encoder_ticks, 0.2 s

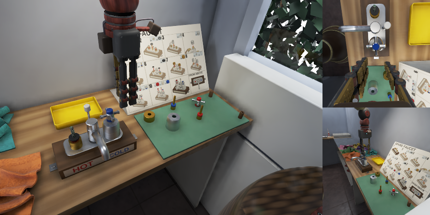R joints -29 13 37 96 -1 34 -82, 491 249 1048, 1 0 -100, 93 36 1, 40. Torso joints 380. Camera 57 256 1350, 76 -20 -62, -19 -98 9
1723,2192,2465,3140,2037,2434,1117,40,380

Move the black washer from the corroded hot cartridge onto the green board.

1656,2186,2455,3137,2045,2459,1177,40,380
